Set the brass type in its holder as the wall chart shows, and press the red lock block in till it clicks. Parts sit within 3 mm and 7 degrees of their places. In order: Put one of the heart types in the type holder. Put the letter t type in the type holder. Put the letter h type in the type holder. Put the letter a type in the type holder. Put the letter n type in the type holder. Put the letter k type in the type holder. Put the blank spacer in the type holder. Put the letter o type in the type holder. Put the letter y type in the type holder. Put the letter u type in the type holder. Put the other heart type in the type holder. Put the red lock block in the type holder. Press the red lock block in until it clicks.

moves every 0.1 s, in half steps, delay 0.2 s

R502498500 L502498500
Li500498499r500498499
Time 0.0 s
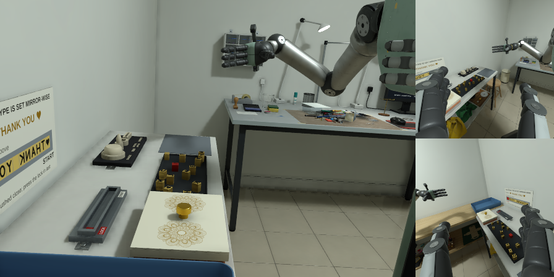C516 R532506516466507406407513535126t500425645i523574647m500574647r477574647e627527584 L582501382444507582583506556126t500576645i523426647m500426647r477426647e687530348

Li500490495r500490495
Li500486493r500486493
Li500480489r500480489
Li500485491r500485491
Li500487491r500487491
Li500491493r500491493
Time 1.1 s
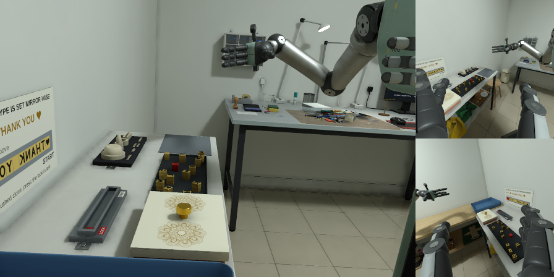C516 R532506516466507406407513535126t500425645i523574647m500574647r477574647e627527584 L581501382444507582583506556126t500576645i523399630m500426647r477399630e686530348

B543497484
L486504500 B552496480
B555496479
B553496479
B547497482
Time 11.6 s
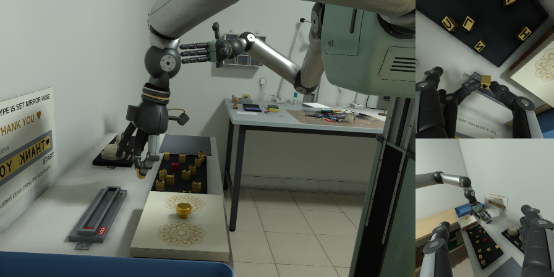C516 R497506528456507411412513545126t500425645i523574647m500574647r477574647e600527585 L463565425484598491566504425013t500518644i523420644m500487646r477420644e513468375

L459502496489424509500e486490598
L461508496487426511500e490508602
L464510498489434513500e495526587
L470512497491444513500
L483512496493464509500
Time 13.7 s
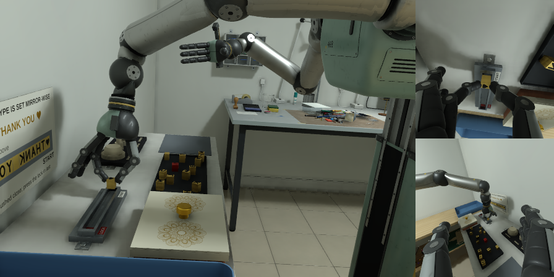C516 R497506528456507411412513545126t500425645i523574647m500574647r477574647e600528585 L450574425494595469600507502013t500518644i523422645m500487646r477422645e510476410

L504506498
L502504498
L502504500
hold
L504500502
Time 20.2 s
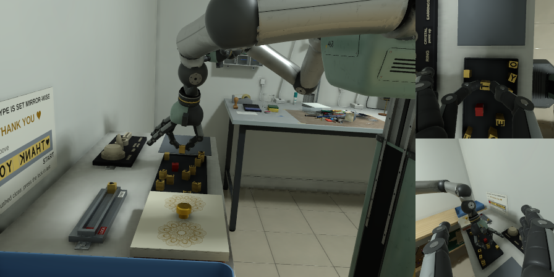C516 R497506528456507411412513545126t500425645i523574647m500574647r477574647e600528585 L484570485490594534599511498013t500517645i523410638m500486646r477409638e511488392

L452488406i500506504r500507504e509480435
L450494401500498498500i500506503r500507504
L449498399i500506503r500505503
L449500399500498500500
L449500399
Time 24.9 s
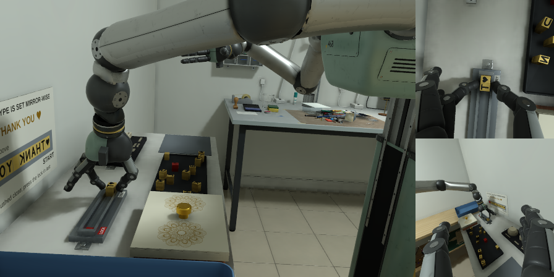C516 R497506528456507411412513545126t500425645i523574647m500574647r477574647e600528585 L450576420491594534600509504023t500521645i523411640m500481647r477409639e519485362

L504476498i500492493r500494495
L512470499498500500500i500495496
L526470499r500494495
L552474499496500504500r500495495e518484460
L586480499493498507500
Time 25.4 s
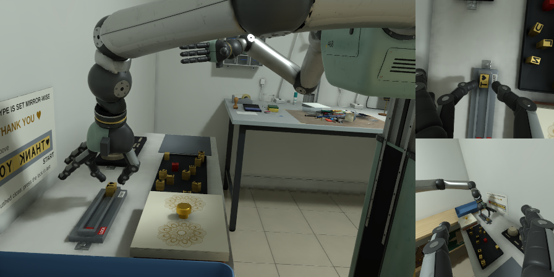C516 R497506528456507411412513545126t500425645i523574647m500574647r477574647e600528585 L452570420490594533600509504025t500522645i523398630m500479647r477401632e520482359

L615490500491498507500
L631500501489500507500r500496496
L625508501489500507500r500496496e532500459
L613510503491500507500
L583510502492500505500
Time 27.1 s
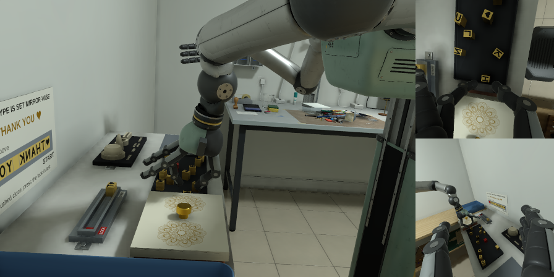C516 R497506528456507411412513545126t500425645i523574647m500574647r477574647e600528585 L493572421481596520598519503025t500522645i523398630m500479647r477402633e533483341

L496518504r500494494
L498520504500502502500
L502518504
L502514502t500498500m500503500r500496496
L502508500t500495500m500506500
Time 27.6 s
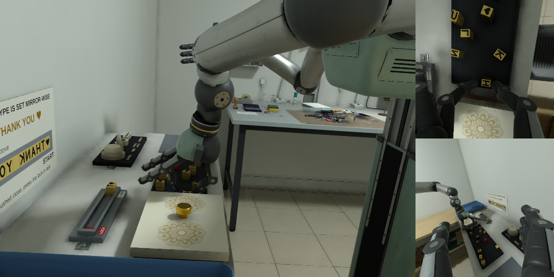C516 R497506528456507411412513545126t500425645i523574647m500574647r477574647e600528585 L492577422481596520598519501025t500522645i523398630m500479647r477401632e532486342

L502504500t500495500
Lt500495500m500506500
Lt500495500m500506500
Lt500497499m500505498r500496497
Lt500495498i500503502m500510496r500498498
Lt500492496i500506505m500514493r500502502
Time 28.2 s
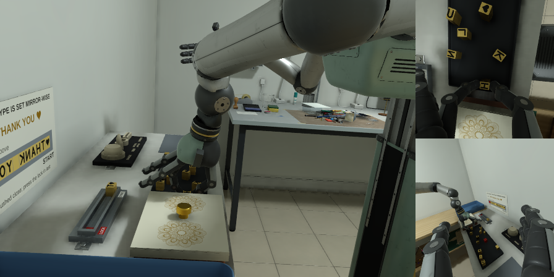C516 R497506528456507411412513545126t500425645i523574647m500574647r477574647e600528585 L492578423481596520598519501015t500517646i523398630m500485648r477401633e532487343

L502492498i500506505m500513494r500506505
L502482498t500490496i500506505m500514494r500506505
L502470500i500506505m500513495r500506505
L500462498i500507505r500506504
L486460497i500507504r500505503e492470505
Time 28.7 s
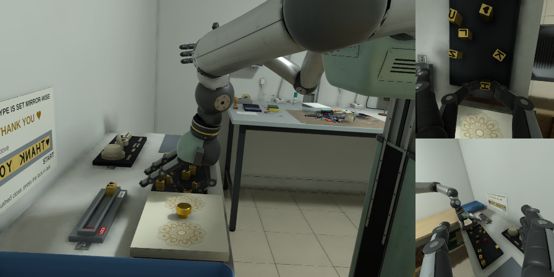C516 R497506528456507411412513545126t500425645i523574647m500574647r477574647e600528585 L492576422481596520598519501013t500517645i523405635m500486646r477405636e532485342

L467462493i500504503r500504502e489474511
L436470488i500505503r500505503e486482516
L406480485500498500500i500505503r500507504e478486524
L386492484i500502501e468490539
L380502482i500502501
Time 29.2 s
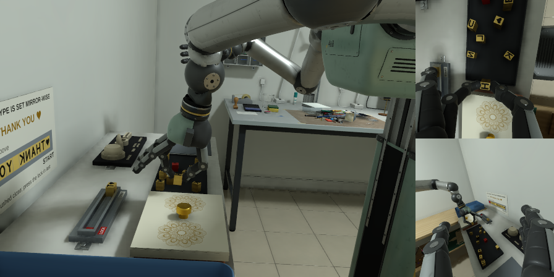C516 R497506528456507411412513545126t500425645i523574647m500574647r477574647e600528585 L482567421481596520598519501013t500517645i523413641m500486646r477413641e529479345

L390506481498498500500i500502501r500503501
L408506483
L443506490500498502500i500502501r500503501
L473508495
L491506495
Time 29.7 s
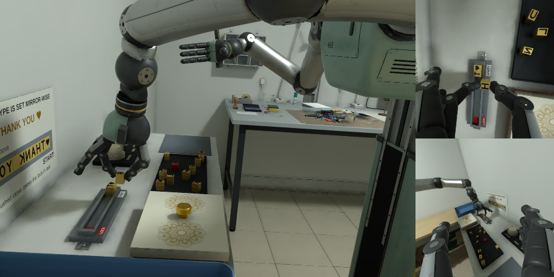C516 R497506528456507411412513545126t500425645i523574647m500574647r477574647e600528585 L452568416482596520598518503013t500517645i523417643m500486646r477420644e520479357

hold
L502500498
hold
L502500500
hold
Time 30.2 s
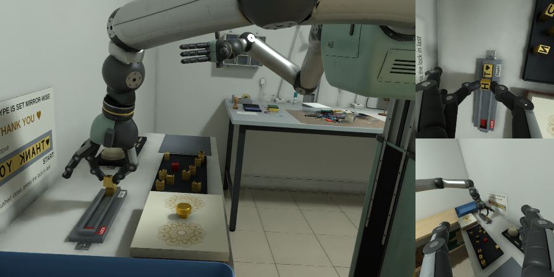C516 R497506528456507411412513545126t500425645i523574647m500574647r477574647e600528585 L450569416481596520598519503013t500517645i523418643m500486646r477421644e520480358

hold
hold
L502504498502500496500
L500508498503502492500
L500512498503502494500
L502516498502500496500
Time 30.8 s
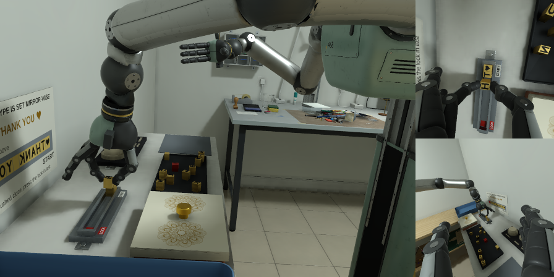C516 R497506528456507411412513545126t500425645i523574647m500574647r477574647e600528585 L450570416483596520599517503013t500517645i523418643m500486646r477421644e520481359

L504516498
L504514500
L502510498
L502508498e497500506
L502506500e495498509
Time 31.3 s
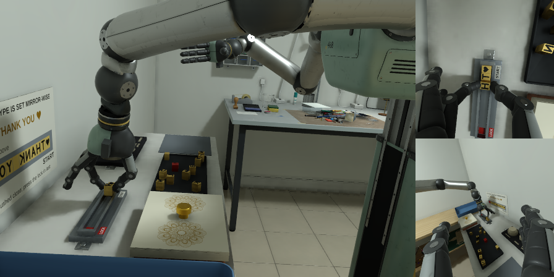C516 R497506528456507411412513545126t500425645i523574647m500574647r477574647e600528585 L450575416486597521599514503013t500517645i523418643m500486646r477421644e519483361

L502504500
L502502502
L502500504
L502500502
hold
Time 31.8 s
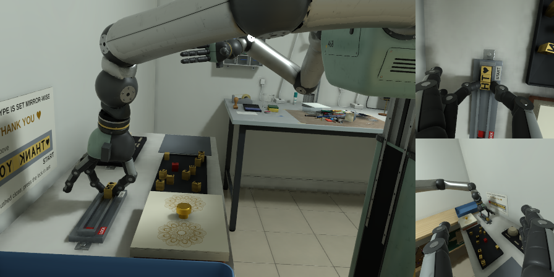C516 R497506528456507411412513545126t500425645i523574647m500574647r477574647e600527585 L450576416486597521599514503013t500517645i523418643m500486646r477421644e518483362

hold
Lt500495499m500507498
Lt500501500m500501500
Lm500499500
Lt500501500
Lt500501500m500500499
L502500500t500502500m500499499
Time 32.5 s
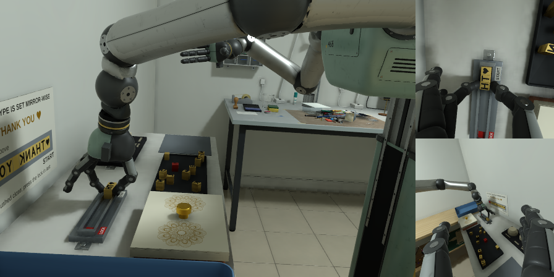C516 R497506528456507411412513545126t500425645i523574647m500574647r477574647e600527585 L450576417486597521599514503016t500518645i523418643m500484647r477421644e518483362

Lt500504500m500498500
Lm500498500
hold
Lt500502500
L502496498t500503500m500499500
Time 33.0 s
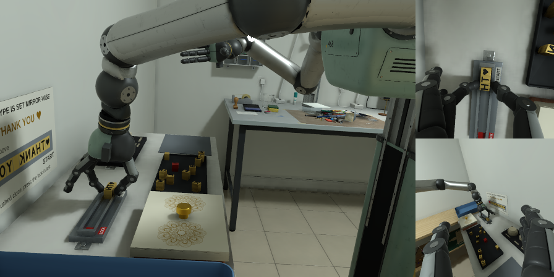C516 R497506528456507411412513545126t500425645i523574647m500574647r477574647e600527585 L450577417486597521599514503022t500521645i523418643m500482647r477421644e518483362

L502490498t500502500m500499500
L502482498t500501500i500494497m500498500r500493497
L502474498t500499500i500488492r500485492
L504470502500506500500i500486490r500484491
L509470507498514502500i500489491m500499500r500486490
L516476516498528504500i500491493r500491492
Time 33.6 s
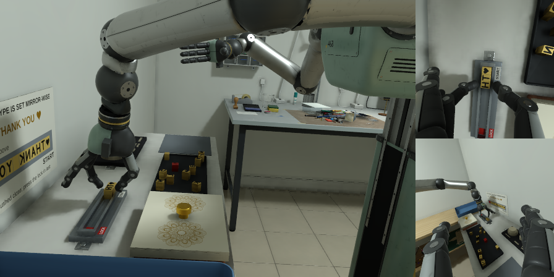C516 R497506528456507411412513545126t500425645i523574647m500574647r477574647e600527585 L450572417486597521599514502025t500523645i523410639m500480647r477411640e519481361

L527480529497550506500i500494495r500493494
L536488541495564509500i500496497r500493494
L539494546493572511500i500498498r500496496e488476521
L539498548495576511500r500497497
L539498548497578510500
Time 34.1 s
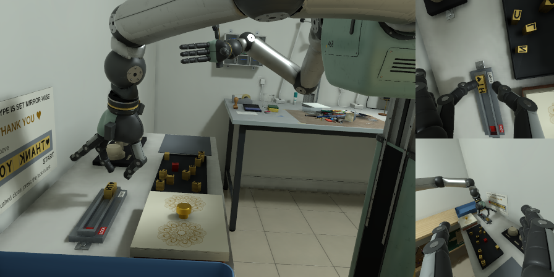C516 R497506528456507411412513545126t500425645i523574647m500574647r477574647e600527585 L456568425489597523590519461025t500522645i523398630m500480647r477399631e517476363

L541500546497578510500
L539500546499576512500
L539500546501576512500e491484527
L539498546501576512500e489478529
L541498548501576512500e489484531
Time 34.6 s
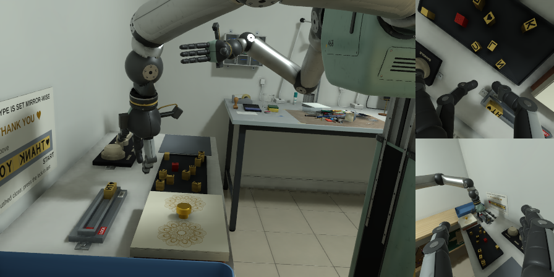C516 R497506528456507411412513545126t500425645i523574647m500574647r477574647e601527585 L467568439496597525537525411025t500522645i523398629m500480647r477398629e515471369

L541498548503576514500e491484531
L539498546505576514500
L539498546505576514500
L539500546505576514500
L539498548507576513500
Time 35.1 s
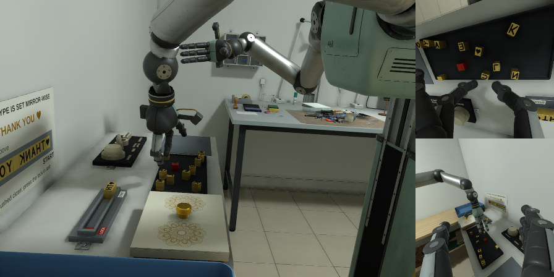C516 R497506528456507411412513545126t500425645i523574647m500574647r477574647e600527585 L477568453504596527465527410025t500522645i523398629m500480647r477397629e512467377

L541498548510576515500e494482541
L541500548510576515500
L539502546512576515500
L539504546512576515500
L537506544512570515500
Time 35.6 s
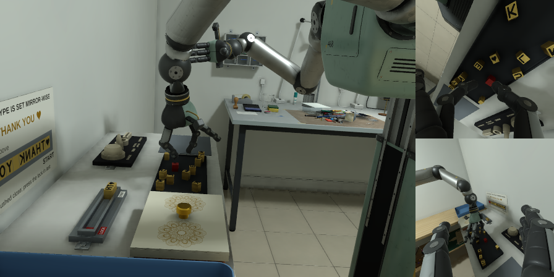C516 R497506528456507411412513545126t500425645i523574647m500574647r477574647e600528585 L488568467511595529411522460025t500522645i523398629m500480647r477397629e511462388

L532510539511562513500
L525510528509546511500e499494534
L516510516507526505500
L509508505504512502500
L504506500
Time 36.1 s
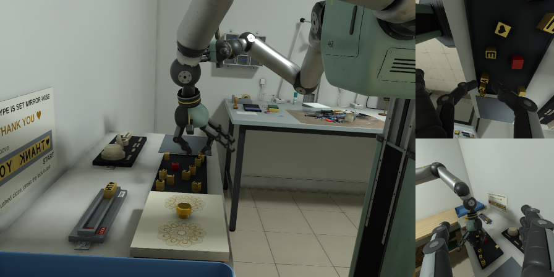C516 R497506528456507411412513545126t500425645i523574647m500574647r477574647e600528585 L496570478515594530402511515025t500522645i523398629m500480647r477397629e510461397

L502504498
hold
hold
hold
hold
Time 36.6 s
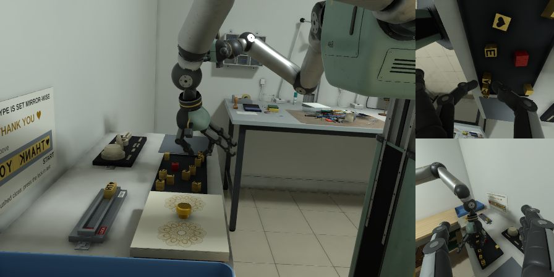C516 R497506528456507411412513545126t500425645i523574647m500574647r477574647e600528585 L496572479516594531402511518025t500522645i523398629m500480647r477397629e510462398

hold
L500506504500498502500
L501512510
L503516510498498500500
L503518508
L503516506500498502500
L502512504t500499500m500502500
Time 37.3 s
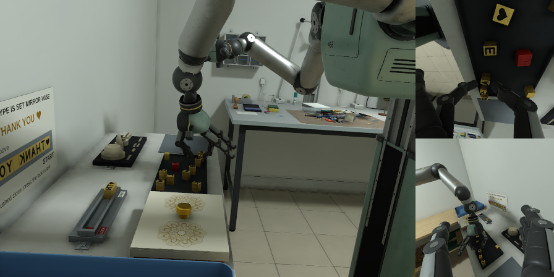C516 R497506529456507411412513545126t500425645i523574647m500574647r477574647e600528585 L496576481516594530402511517025t500522645i523398629m500480647r477397629e510465401

L504508502t500495500m500505500
Lm500505500
Lm500505500
Lt500495500m500505500
Lt500498500m500501500
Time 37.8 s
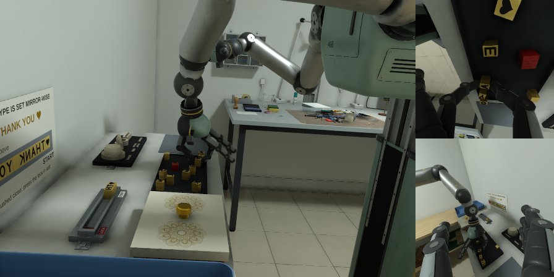C516 R497506528456507411412513545126t500425645i523574647m500574647r477574647e600528585 L496578482514594530402510516017t500518645i523398629m500484647r477397629e510466401

Lt500497499i500501501m500505498r500501501
L502498498t500495498i500503503m500510496r500505504
L502492498t500492497i500506505m500514494r500506505
L502482498i500506505r500506505
L502470498t500491497i500506505m500513495r500506505
L500464496i500506505r500506505
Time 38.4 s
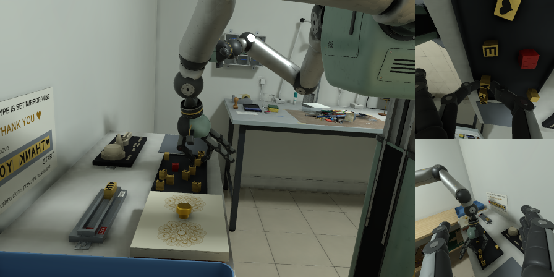C516 R497506528456507411412513545126t500425645i523574647m500574647r477574647e600528585 L496577482514594531402510516013t500517645i523402633m500486646r477402633e510465401

L497460492498492496500i500507505r500507505
L492460485493480495500i500507504r500507504
L481468470485462493500i500506504r500506504
L474478458479444490500i500507504r500506504
L467488449477432488500i500507504r500506503e501494492
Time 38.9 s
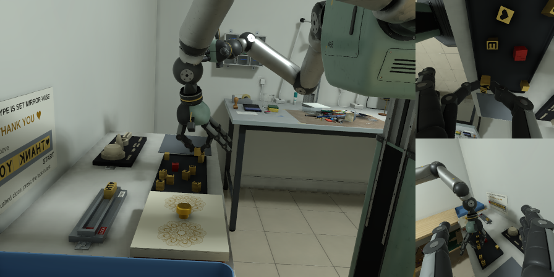C516 R497506528456507411412513545126t500425645i523574647m500574647r477574647e600528585 L495567479514595529401513505013t500517645i523412640m500486646r477412640e510460398

L464494445477426488500i500504502r500503501e500500496
L464496445475424491500i500503502r500501500
L464498445475424494500i500503501r500503501
L466500445478424496500
L464498445478422498500i500501500r500505502
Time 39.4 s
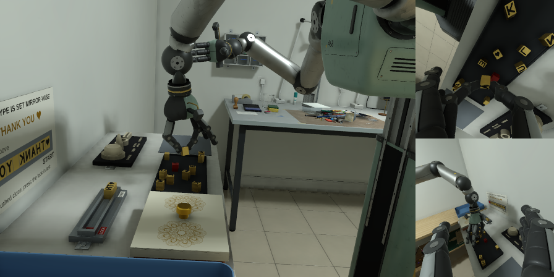C516 R497506528456507411412513545126t500425645i523574647m500574647r477574647e600527585 L485565465510598515423517439013t500517645i523418644m500486646r477417643e510460395

L464498445480422502500i500502501
L464498445480422504500e500504500
L464498443481422506500
L464496445481422508500
L464498445483420510500
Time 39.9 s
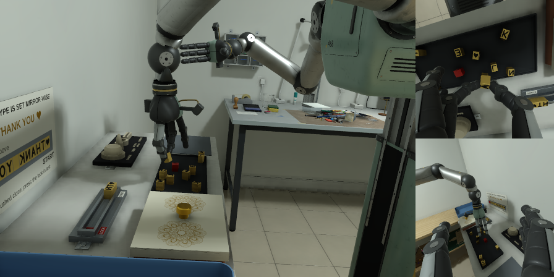C516 R497506528456507411412513545126t500425645i523574647m500574647r477574647e600528585 L474565449504600500486501401013t500517645i523422645m500486646r477422645e510463394

L464500445483422512500e499500512
L464498443484424516500e499496514
L462496444486422518500e499500512
L466500445488422519500e499500514
L464500445486424524500e499506512
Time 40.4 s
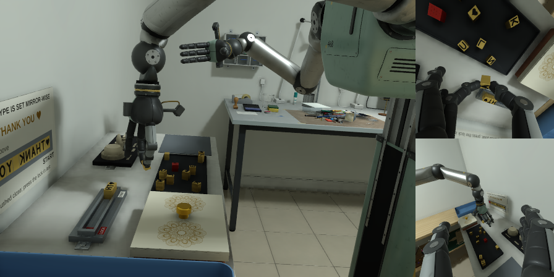C516 R497506528456507411412513545126t500425645i523574647m500574647r477574647e600527585 L464565434499599485558489419013t500517645i523422645m500486646r477422645e510464395

L464502445487424526500e499512512
L466506445489424525500e498514520
L469508451491432525500e498518518
L474508460494446523500e499518510
L485510471496466517500
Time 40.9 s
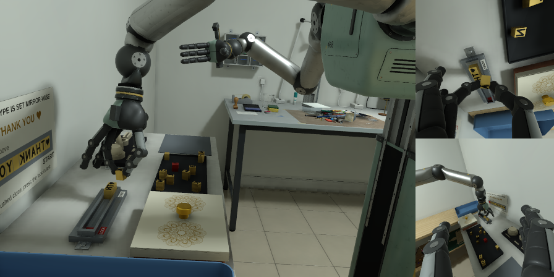C516 R497506528456507411412513545126t500425645i523574647m500574647r477574647e600528585 L455566420494596473596498474013t500517645i523422645m500486646r477422645e510465398

L492506485497482508500
L499504494
L502504498
hold
L504500498
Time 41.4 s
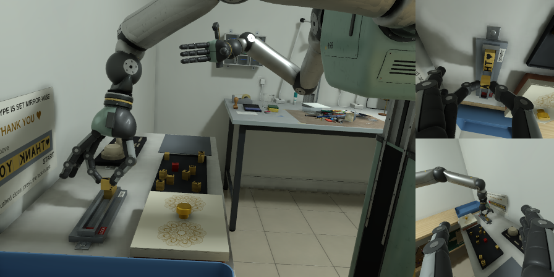C516 R497506528456507411412513545126t500425645i523574647m500574647r477574647e600528585 L450569414492594467599510503013t500517645i523422645m500486646r477422645e510469400

L504500500
hold
hold
hold
L502504498502500500500
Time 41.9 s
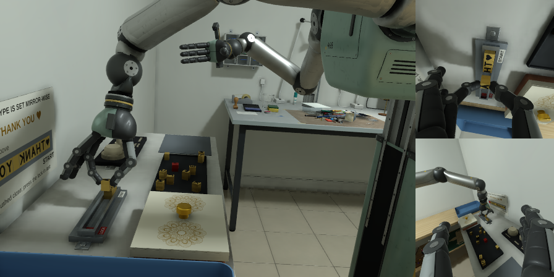C516 R497506528456507411412513545126t500425645i523574647m500574647r477574647e600528585 L450569414492594467599510503013t500517645i523422645m500486646r477422645e510469400

L504510500504500498500
L504514500504500498500
L504514500
L504514500
L502512498
L502510498
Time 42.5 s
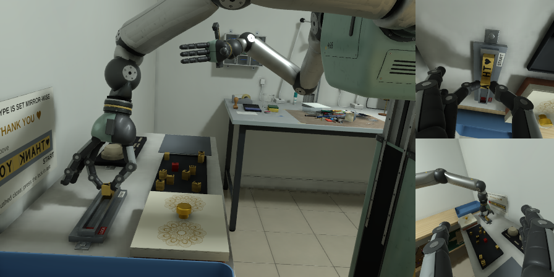C516 R497506528456507411412513545126t500425645i523574647m500574647r477574647e600528585 L450573414493595469600508503013t500517645i523422645m500486646r477422645e509472400

L504510500
L504508500t500491496m500512496
L502504500
L502502500
L502500502
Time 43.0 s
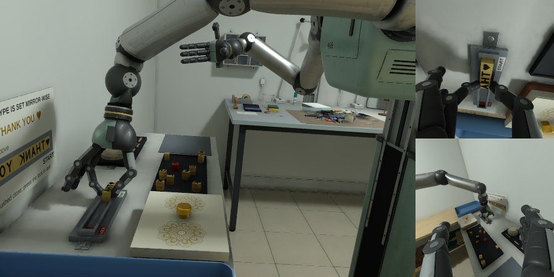C516 R497506528456507411412513545126t500425645i523574647m500574647r477574647e600528585 L450576414493595469600508503013t500517645i523422645m500486646r477422645e509474400

L502500502
hold
hold
Lt500496499m500507498
Lt500500501m500501500
Lt500501500m500499500
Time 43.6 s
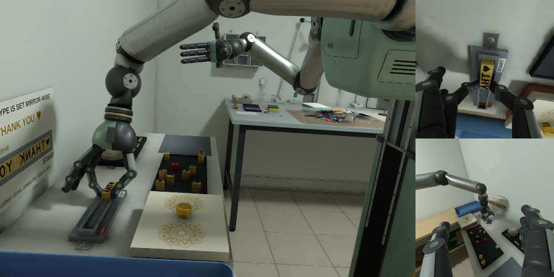C516 R497506528456507411412513545126t500425645i523574647m500574647r477574647e600528585 L450576415493595469600508503013t500516644i523422645m500485647r477422645e509474401

hold
Lt500501499m500499500
Lm500499500
Lt500503500m500498500
hold
Lt500502500
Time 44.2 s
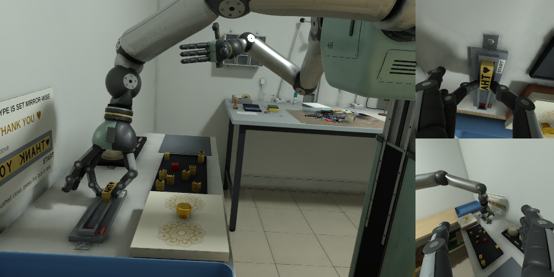C516 R497506528456507411412513545126t500425645i523574647m500574647r477574647e600528585 L450577415493595469600508503020t500520645i523422645m500482647r477422645e509474401

Li500495498m500498500r500495498
L502496498t500502500i500486492m500497499r500486492
L502490498i500486492r500483491
L502482498i500487491m500499500r500484490
L504476498i500488491r500489491
L512472503506502499500i500490492r500495495
L523470512516506498500r500496496
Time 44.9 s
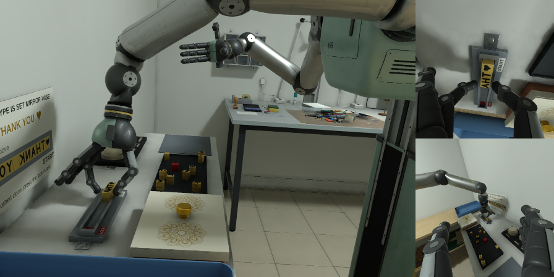C516 R497506528456507411412513545126t500425645i523574647m500574647r477574647e600528585 L450574415493595469600508503025t500522645i523407636m500479647r477403634e509472400

L542476522532510497500i500496497
L568486537548516495500r500496496e519478375
L583494548560518496500
L588502555564520497500
L578510550558518498500
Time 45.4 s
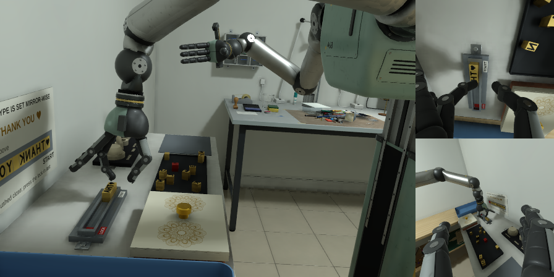C516 R497506528456507411412513545126t500425645i523574647m500574647r477574647e600528585 L461569423493600497600507495025t500522645i523397629m500480647r477403634e514466372

L552512535540512500500
L528512517522506500500
L511510507
L504508502
hold
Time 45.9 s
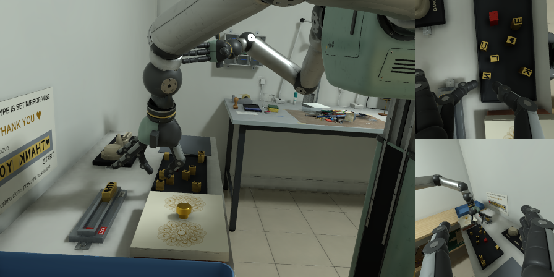C516 R497506528456507411412513545126t500425645i523574647m500574647r477574647e600528585 L475571433495594533599510487025t500522645i523397629m500480647r477404635e522474355

hold
L502500498
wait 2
L502506502500502502500
L502514504
L503520506500502500500e489508515
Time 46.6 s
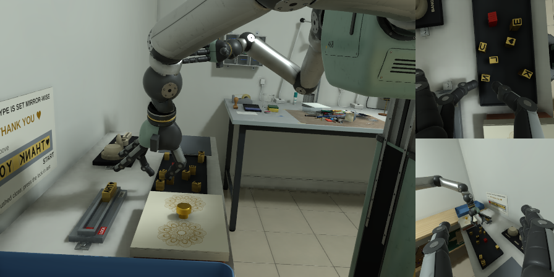C516 R497506528456507411412513545126t500425645i523574647m500574647r477574647e600528585 L475572433495594534599510487025t500522645i523397629m500480647r477404635e521475355

L503520508e490506517
L503516506
L502514504t500499500m500502500r500494494
L502508502t500496500m500506500
L502502500
